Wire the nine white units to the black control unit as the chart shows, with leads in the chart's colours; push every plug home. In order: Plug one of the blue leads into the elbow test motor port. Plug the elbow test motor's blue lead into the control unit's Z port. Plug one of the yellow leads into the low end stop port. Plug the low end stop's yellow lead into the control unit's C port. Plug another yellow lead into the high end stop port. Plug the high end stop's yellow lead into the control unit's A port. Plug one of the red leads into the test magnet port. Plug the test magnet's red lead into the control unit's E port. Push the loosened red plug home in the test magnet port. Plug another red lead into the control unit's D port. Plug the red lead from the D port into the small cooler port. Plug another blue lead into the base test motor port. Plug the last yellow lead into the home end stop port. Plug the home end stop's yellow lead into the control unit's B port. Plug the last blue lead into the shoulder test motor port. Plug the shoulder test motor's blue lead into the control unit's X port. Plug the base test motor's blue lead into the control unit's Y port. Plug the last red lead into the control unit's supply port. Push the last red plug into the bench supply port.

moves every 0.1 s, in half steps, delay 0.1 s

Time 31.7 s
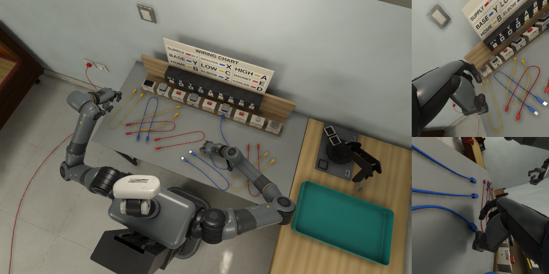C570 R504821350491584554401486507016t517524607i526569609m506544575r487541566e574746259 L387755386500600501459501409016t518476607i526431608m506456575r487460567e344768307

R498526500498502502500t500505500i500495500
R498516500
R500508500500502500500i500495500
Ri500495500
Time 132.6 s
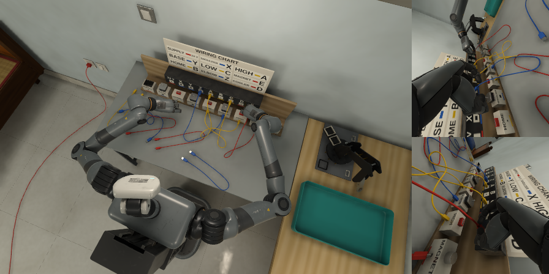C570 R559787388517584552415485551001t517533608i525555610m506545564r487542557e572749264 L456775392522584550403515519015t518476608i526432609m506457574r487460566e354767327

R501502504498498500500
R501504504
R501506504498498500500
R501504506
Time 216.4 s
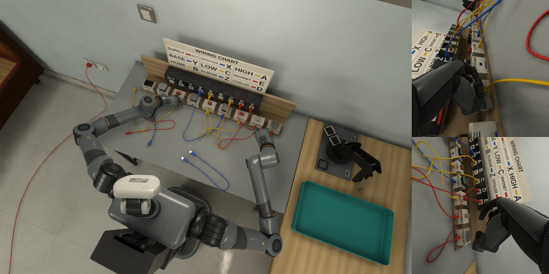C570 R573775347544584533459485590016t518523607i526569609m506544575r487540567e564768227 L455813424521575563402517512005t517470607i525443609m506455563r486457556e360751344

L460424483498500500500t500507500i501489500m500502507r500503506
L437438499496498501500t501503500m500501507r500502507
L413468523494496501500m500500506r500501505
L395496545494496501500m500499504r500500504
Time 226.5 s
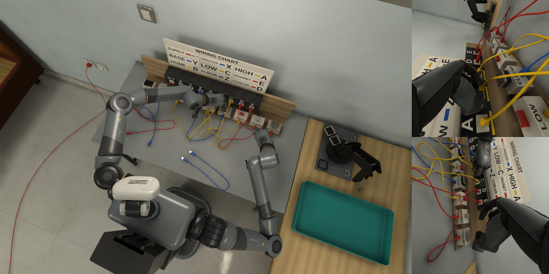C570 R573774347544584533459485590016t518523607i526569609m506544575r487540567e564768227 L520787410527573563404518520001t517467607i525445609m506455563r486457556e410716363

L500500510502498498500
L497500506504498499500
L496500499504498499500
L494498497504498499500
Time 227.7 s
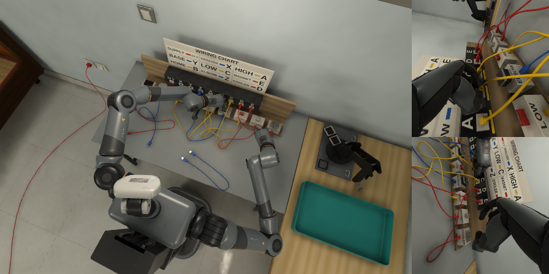C570 R573775347544584533459485590016t518523607i526569609m506544575r487540567e564768227 L520787410527570566404519519001t516467607i525445610m506455563r486457556e415707361

L503500517505496497500
L502500521
L503500519502498498500
hold
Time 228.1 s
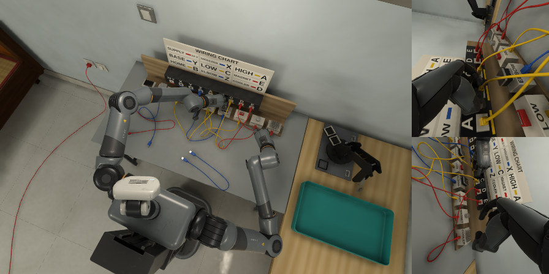C570 R573774347544584533459485590016t518523607i526569609m506544575r487540567e564768227 L521787411526569568404519518001t516467607i525445609m506455563r486457556e418707361

L503500519
hold
hold
L498500510t501491497i499509495
L495500503t499500500i500501500
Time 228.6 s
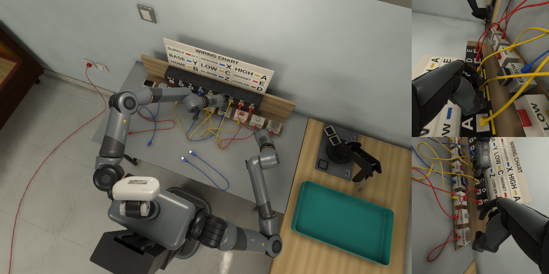C570 R573774347544584533459485590016t518523607i526569609m506544575r487540567e564768227 L521787411527568568404520518001t516467607i525445609m506455563r486457556e418706360

L496500501t500501500i500499500
L496498499i500500499
L493490493i500499500
L491478482500498500500t500502500
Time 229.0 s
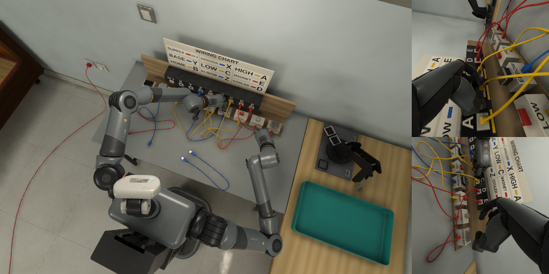C570 R573775347544584533459485590016t518523607i526569609m506544575r487540567e564768227 L520786410526568569404520518003t516468607i525442610m506455563r486457556e418704360

L485462461500496502500t500507500i501491499m500501503r500501502e493444483
L476458439498490502500t501509500i501487499m500501507r500501505e493428472
L467480423496474501500i501490499m500502507r500501505e519420459
L456512415494458501500t501502501m500500506r500501505e540436458
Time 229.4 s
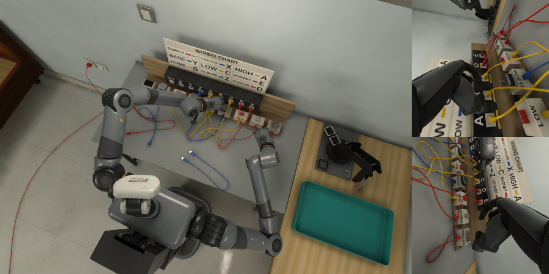C570 R572775347544584533459485590016t518523607i526569609m506544575r487540567e564768227 L516779401522569569403520511015t517476607i526433609m506456568r487458560e417694356

R502500498 L450538412491446503500i500499500m500500505r500501505e541474475
L447550408489438502500r500501504e531514499
R500500502 L441556406489436502500r500501503e535534508
L440556404490438500500e552538503
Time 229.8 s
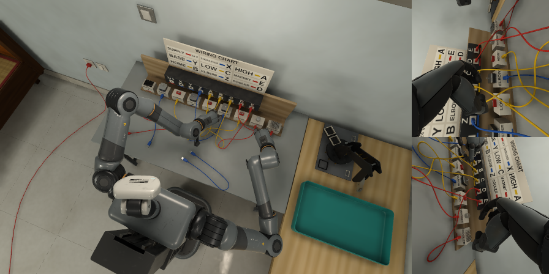C570 R573775347544584533459485590016t518523607i526569609m506544575r487540567e564768227 L503789379490575565408519465016t517476608i526431609m506457574r487459566e426689352

L444554401490438498500e563540497
L448550402490438496500e564550495
L450552402492438497500e559564498
L449554406493440495500e553572499
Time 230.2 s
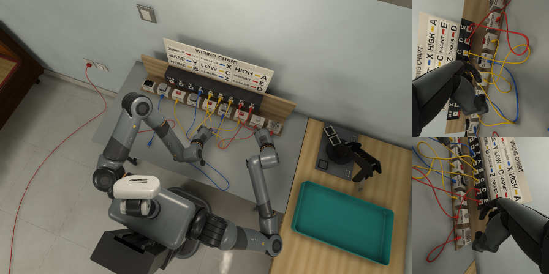C570 R573775347544584533460485590016t518523607i526569609m506544575r487540567e564768227 L490800358466580549434517427016t517476608i526431609m506457575r487460567e438699352

R498498502 L455558419493446493500e547576496
L465560435495458493500
L481562458497474495500
L491556480498488500500
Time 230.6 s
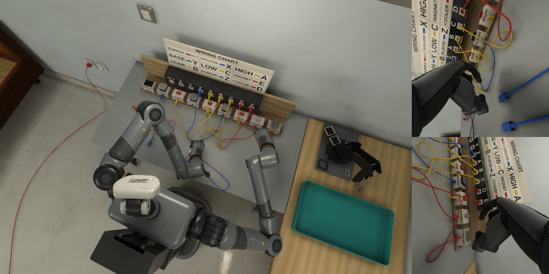C570 R573775347544584533459485590016t518523607i526569609m506544575r487540567e564768227 L482811344457583535458516410016t517476608i526431609m506457575r487460567e444711352

L499534494500496500500
L500512498
hold
L500500500
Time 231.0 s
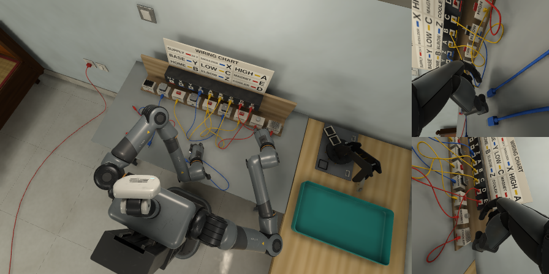C570 R573775347544584533459485590016t518523607i526569609m506544575r487540567e564768227 L482818343456583533461516409016t517476608i526431609m506457575r487460567e447718351

hold
L500506500500502500500
L498514500
L496526497498504500500
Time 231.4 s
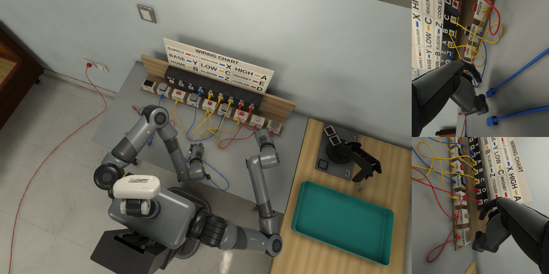C570 R573775347544584533459485590016t518523607i526569609m506544575r487540567e564768227 L481819343456583534460516410016t517476608i526431609m506457575r487460567e447719351

L496534497498508500500t500497499i500503500
L496528497t500495499i500505500
L498518498498504498500t500496500
L500510498i500505500
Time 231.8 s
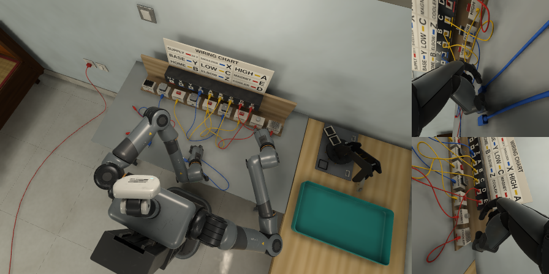C570 R573775347544584533459485590016t518523607i526569609m506544575r487540567e564768227 L481825343458584535457515411011t517472607i526435609m506457575r487460567e448723351

Lt500499500i500505500
Lt500498500i499505500
Lt500498500i499505500e505494497
L498500500t500497500i499505500
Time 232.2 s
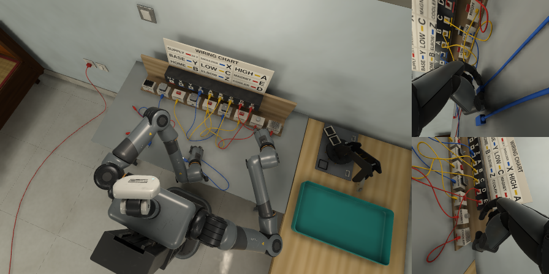C570 R573775347544584533459485590016t518523607i526569609m506544575r487540567e564768227 L481825343459584534457515411006t517470607i525440608m506457575r487460567e448722350

Lt500497500
Lt501499499i500502499
Lt502492496i500507495m500500498r500500498
L498500500t502489495i499510494m500500497r500500497
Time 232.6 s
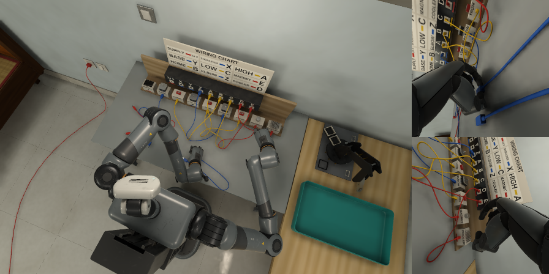C570 R573775347544584533459485590016t518523607i526569609m506544575r487540567e564768227 L481825342459584534457515411003t517469607i525443608m506457574r487460566e449722350

L500486500t501494497i500506497m500500497
L500470502t501493498i499507497m500500497r500500497
L499444506500504502500m500500497r500500497
L497424516500510502500m500500497r500500497
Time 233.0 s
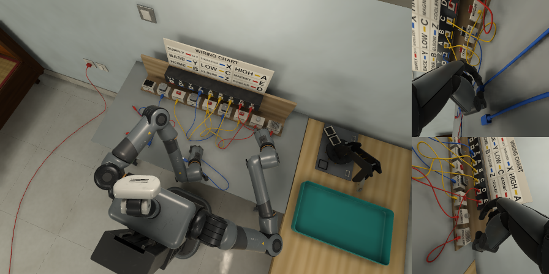C570 R573775347544584533459485590016t518523607i526569609m506544575r487540567e564768227 L481819343459584535456515412003t517469607i525443609m506456570r487460562e446717351

L495422540500524500500
L491432563500540500500t501491496i499509495m500500497r500500497e433404511
L488446583500552500500t502489496i499511494m500500497e410408513
L486454593500558500500t502487495i499512493m500500497r500499497e370438524
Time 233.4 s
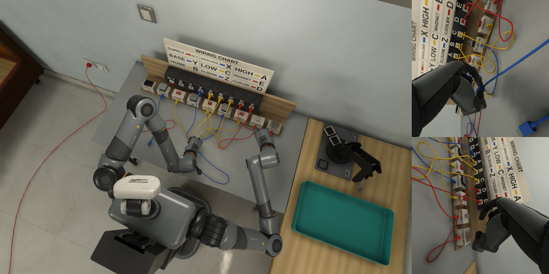C570 R573774347544584533459485590016t518523607i526569609m506544575r487540567e564768227 L480804356469584545433515427003t516469607i525443609m506456566r487460559e432698354

L485458597498562500500t503486494i499513492m500499498e328472529
L484458601498564498500t503484492i499515490m500499498r500499499e304498517
L482460602500564498500t503483492r500499499e306518497
L482466600500564498500t503482491i498517489r500499499e323538481
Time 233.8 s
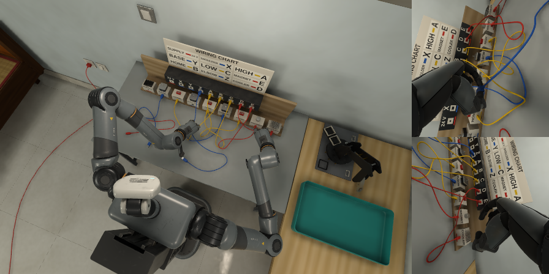C570 R572775347544584533459485590016t518523607i526569609m506544575r487540567e564768227 L477794377492584554408514465003t516468607i525443609m506455564r487458557e394696357

L486484601501564496500e358560477
L485506599501560496500e397584484
L484536580500548500500
L486556558500532500500
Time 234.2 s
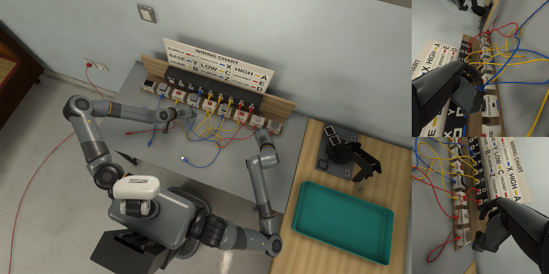C570 R573774347544584533459485590016t518523607i526569609m506544575r487540567e564768227 L475794396516583554401515506002t516468607i525443609m506455564r486458556e372711354

L492572543498520500500
L500580535
L509574532
L514556537
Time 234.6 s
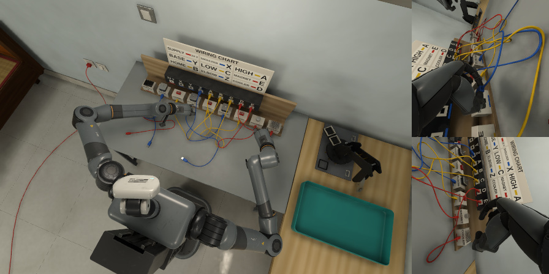C570 R573774347544584533459485590016t518523607i526569609m506544575r487540567e564768227 L475810404520584551402514515002t515468607i525443609m506455564r486458556e370734354

L514536535
L512520524t504483492i499516490
L508508514t504485493i499514491r500499500
Lt503490496i499510494m500499499
